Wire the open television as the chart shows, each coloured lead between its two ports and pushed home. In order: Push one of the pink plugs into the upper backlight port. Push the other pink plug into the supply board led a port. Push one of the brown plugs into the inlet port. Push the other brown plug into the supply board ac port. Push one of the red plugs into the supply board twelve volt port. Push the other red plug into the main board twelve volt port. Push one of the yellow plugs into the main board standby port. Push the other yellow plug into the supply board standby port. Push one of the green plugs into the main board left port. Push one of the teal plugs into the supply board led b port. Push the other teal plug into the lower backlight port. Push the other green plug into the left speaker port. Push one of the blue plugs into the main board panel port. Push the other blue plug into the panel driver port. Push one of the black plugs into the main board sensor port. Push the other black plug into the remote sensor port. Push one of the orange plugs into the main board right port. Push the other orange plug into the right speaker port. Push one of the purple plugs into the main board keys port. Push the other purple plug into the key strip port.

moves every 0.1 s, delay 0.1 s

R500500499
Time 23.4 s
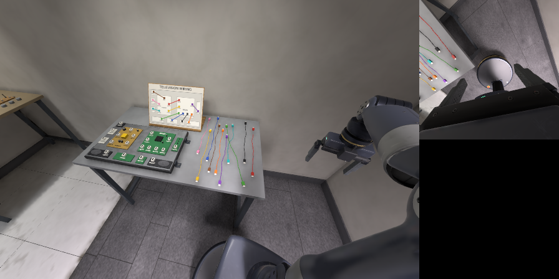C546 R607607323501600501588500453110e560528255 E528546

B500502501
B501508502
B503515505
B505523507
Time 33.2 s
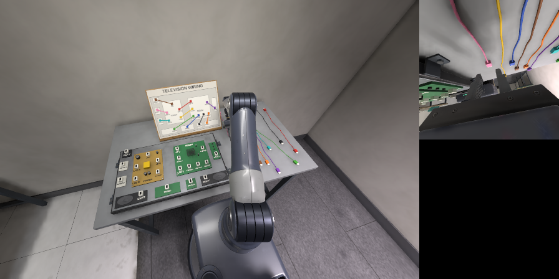C551 R541667385517571431597500524032e531579354 E485551

R505518477
R505520478
R504518485
R502516491
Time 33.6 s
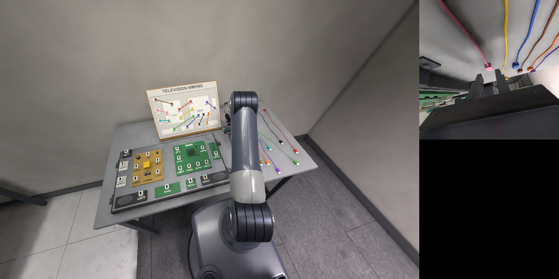C551 R542673378517571431597500524029e531577353 E485551

R501512494
R501506497
hold
R501501498500500500471
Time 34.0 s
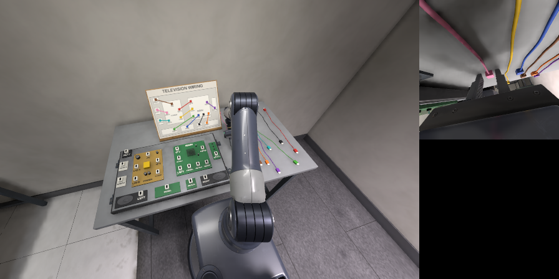C551 R543678375517571431597500524029e532579354 E485551

hold
hold
hold
hold
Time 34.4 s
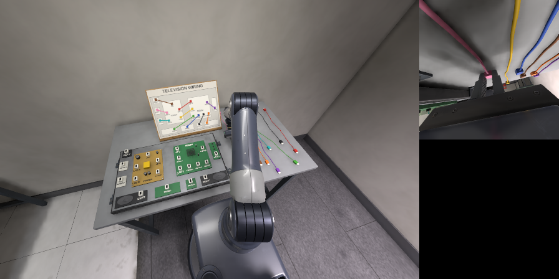C551 R543678375517571431597500524015e532579354 E485551

hold
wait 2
R499488499
R498473498
R494456498502499501500
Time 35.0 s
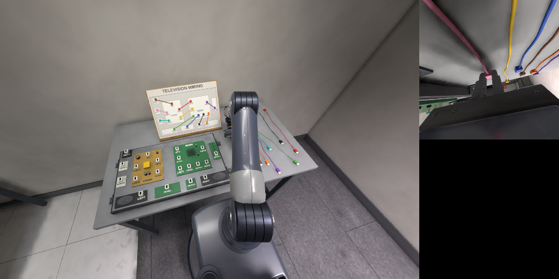C551 R542674375517571431597500524014e532578353 E485551

R490445497504497501500
R486442493506494501500
R484444488507492502500
R484455477508490504500
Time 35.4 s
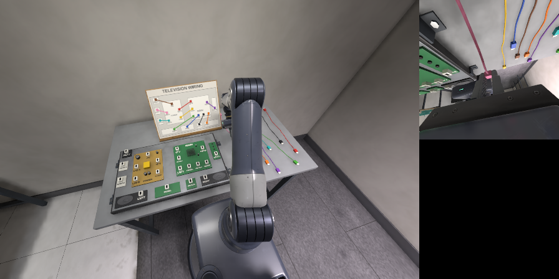C551 R537651373520576438595499531014e529560343 E485551

R483466466510488505500
R484479458511488505500
R485488456510489505500
R485495453509489506500
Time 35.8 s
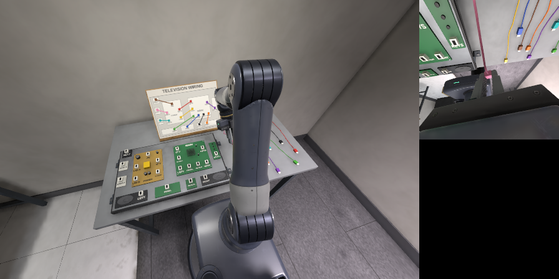C551 R530638358525586455588500547014e525539320 E485551

R483498451510488507500
R475499453510487508500
R465500458510486509500
R453500478510486510500
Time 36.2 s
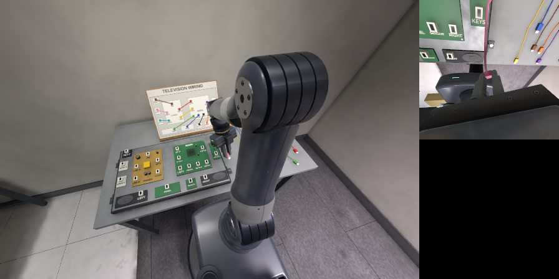C551 R520638338522594474577500563014e524528295 E485551

R444500500510486511500
R440500518509486512500
R441500529509485512500
R442501533509485513500
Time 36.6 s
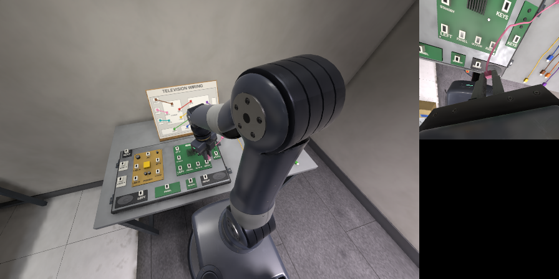C551 R496638339510599492561500579014e523526286 E485551

R442500534508485514500
R442500534507485514500
R442500534507485515500
R443500534506485515500
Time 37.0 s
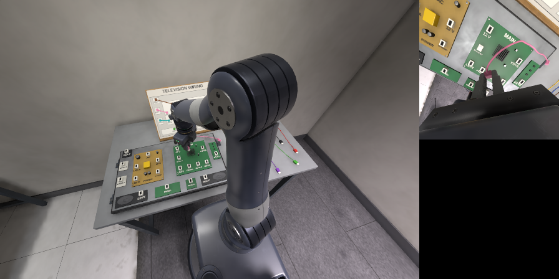C551 R471638353491600504541500591014e515528293 E485551

R442500533505484515500
R440500527504485516500
R438500519503485516500
R436500508503485516500
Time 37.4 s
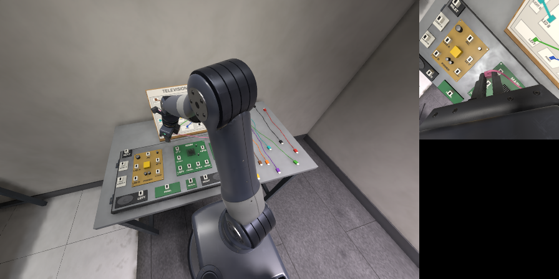C551 R445638365468595506519500598014e507534304 E485551

R436500496502485516500
R438500484500484516500
R440500475499484516500
R442500471499486516500
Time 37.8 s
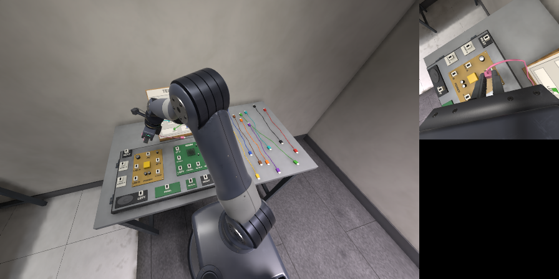C551 R417638361447585497495500600014e497540310 E485551

R444502469498487515500
R445507470498489512500
R449514473498492508500
R465527482498495505500
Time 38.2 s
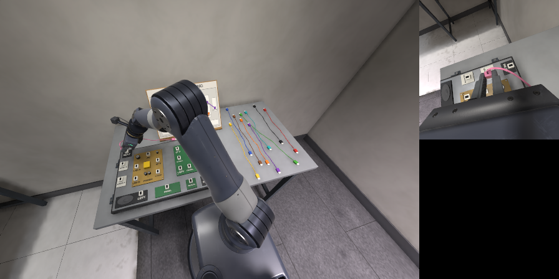C551 R393640348434573485478499598014e486547311 E485551

R484537492499497503500
R495530498
R499517500
R501507500
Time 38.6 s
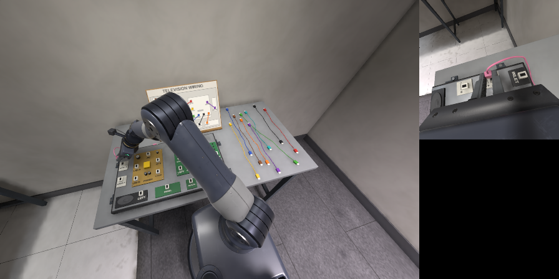C551 R386652344432571482474500597014e477556314 E485551

hold
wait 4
R502499500
hold
hold
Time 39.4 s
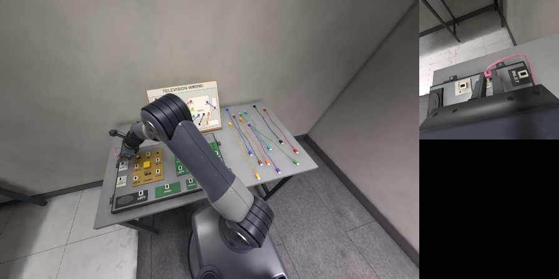C551 R386654345432571482474500597014e476557315 E485551

hold
R500504499
R499509499
R500509499
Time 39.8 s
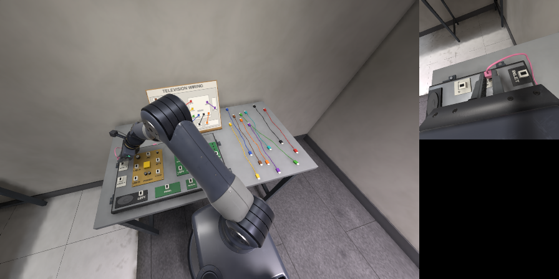C551 R386655344432571482474500597014e476558315 E485551

R501506499
R501505500
R501506500
R501507500
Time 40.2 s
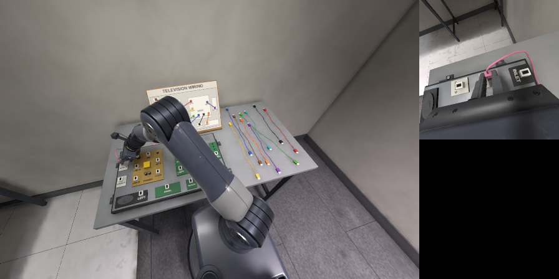C551 R385659344432571482474500597014e474560316 E485551

R501507499
R502505499
R502505499
hold
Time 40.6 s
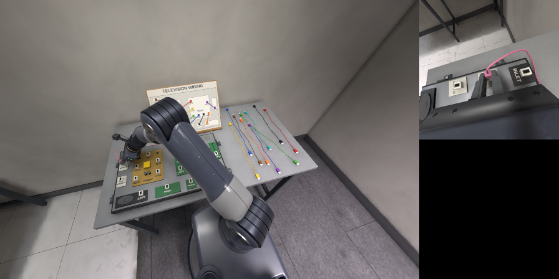C551 R385660345431570482474500597014e474561317 E485551

hold
R500507499
R499511499
R498512498
R498510498
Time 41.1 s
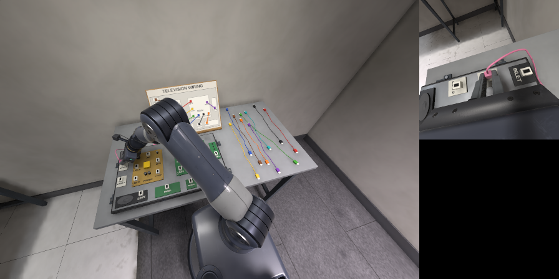C551 R385662345431570482474500597015e473562317 E485551

R498511498
R498510499
R500504499
R501499499
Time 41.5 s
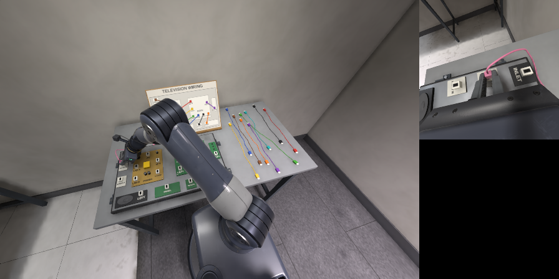C551 R384662345431570482474499597014e472563317 E485551

R501498499
hold
hold
R501498499499500501512
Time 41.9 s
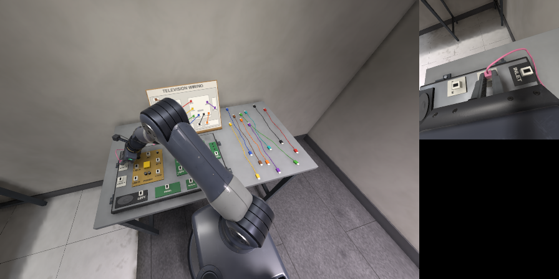C551 R385661344432571482474500597014e473562317 E485551

hold
R502498500500500500500
hold
R505494501
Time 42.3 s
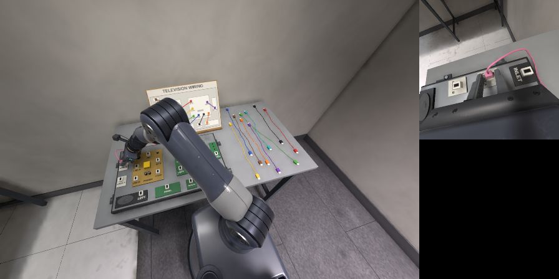C551 R385661344432571482474500597026e474562317 E485551

R512485502
R519475504501500496505
R522469505503498488500
R521469505505497480500
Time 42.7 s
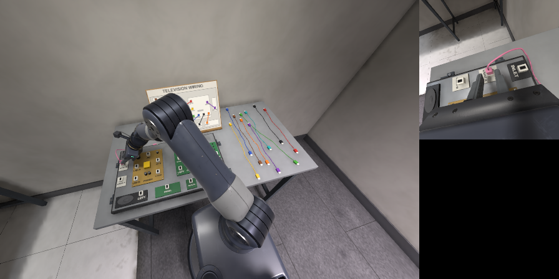C551 R390655345433573482474500597026e477557315 E485551

R517473504507497476500
R517478506508498474500
R521484510509498473500
R525490513509497472500
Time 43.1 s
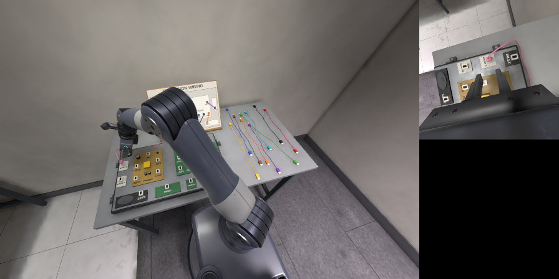C551 R398643348462592488471500596031e480551310 E485551

R527494513509497473500
R527496513510497473500
R527498512510497473500
R527499512510497473500
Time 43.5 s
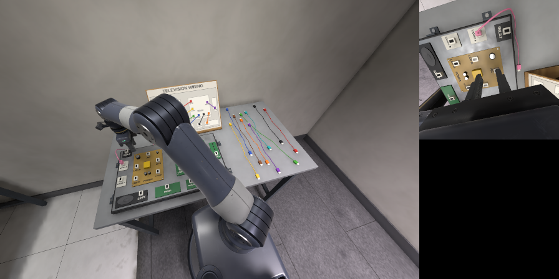C551 R409640354501600501467500594031e474555309 E485551

R527499512510497473500
R527499513510497474500
R527500512510497474500
R527500512510497474500
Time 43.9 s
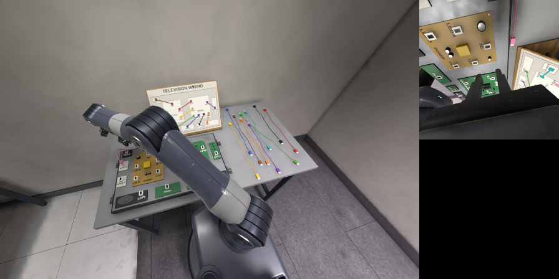C551 R420640360540590516463500593031e467563309 E485551

R527501512511497474500
R527506512510498477500
R525514511508498483500
R520518509505499489500
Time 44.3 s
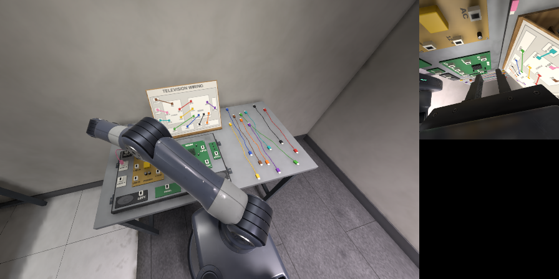C551 R432641365569566530460500592031e461572309 E485551

R513515505
R506509502
hold
R501500499
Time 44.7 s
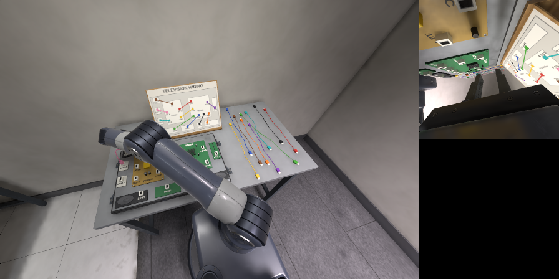C551 R437648368575557533459500591031e459576311 E485551

hold
hold
R497494498
R491487495
R486480492
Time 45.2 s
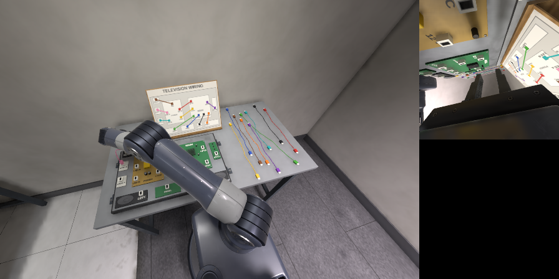C551 R437647368575558533459500591031e459576311 E485551

R483477491
R487482493
R494491496
R499496499
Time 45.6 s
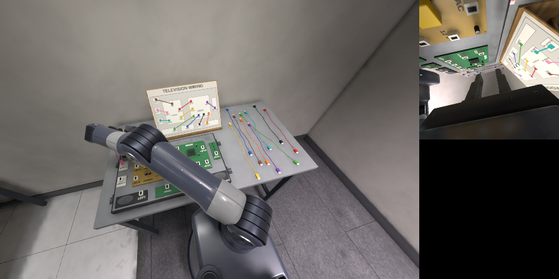C551 R430639365574558533459500591031e458577309 E485551

hold
hold
hold
R494493499501497502500
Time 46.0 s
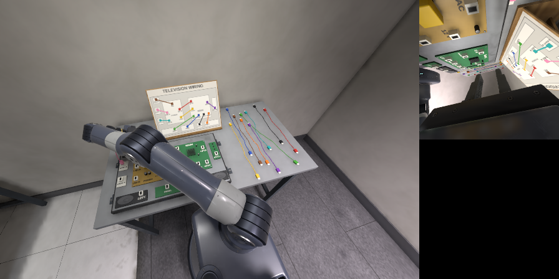C551 R429638364575558533459500591031e457577308 E485551

R485487498501493505500
R474489496498485507500
R467496496496478507500
R464498496496476506500
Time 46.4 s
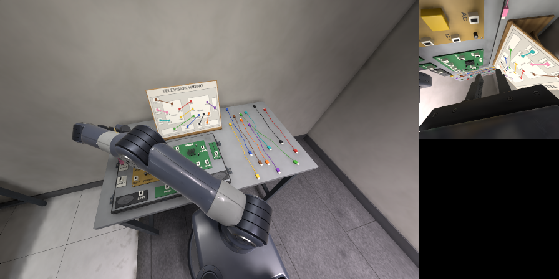C551 R421634364564563544445498583031e457574305 E485551

R463499496496475506500
R463500496496474505500
R462501496496474504500
R462504496497474503500
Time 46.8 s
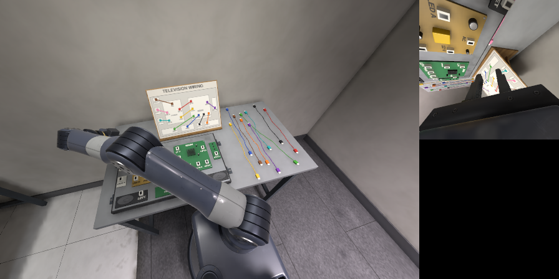C551 R404635362538571560417497556031e457570299 E485551

R463508496498475503500
R471517497497478501500
R481524498497482498500
R491521499498489498500
